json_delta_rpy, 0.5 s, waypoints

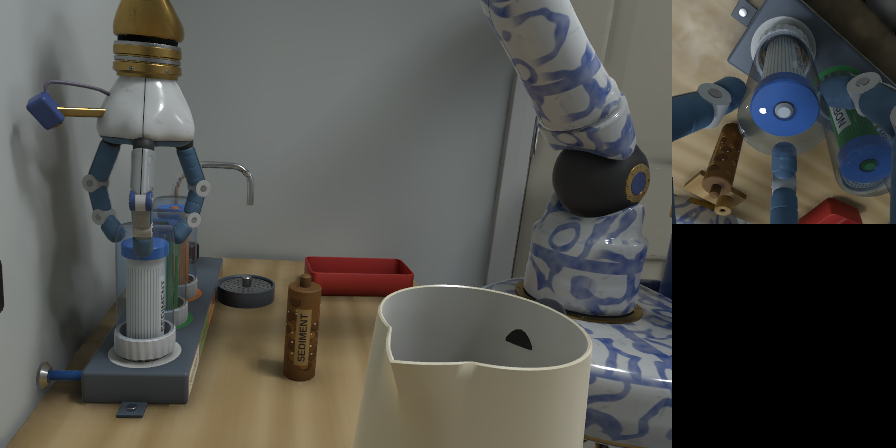R 603 91 162, 1 0 -100, 8 -100 0, 50, tips 0 -33 146, 29 16 146, -28 16 147. Camera 513 642 307, -17 -96 -22, -98 16 8

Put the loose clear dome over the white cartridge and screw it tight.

{"arm": {"position": {"x": -0.4, "y": 0.5, "z": 8.0}, "rotation": {"roll": -0.1, "pitch": 0.0, "yaw": 19.2}, "grip": 0.40, "thumb": {"thumb_x": 0.0, "thumb_y": -3.4, "thumb_z": 0.3}, "index": {"index_x": 2.8, "index_y": 1.9, "index_z": 0.4}, "middle": {"middle_x": -3.0, "middle_y": 1.9, "middle_z": 0.2}}}
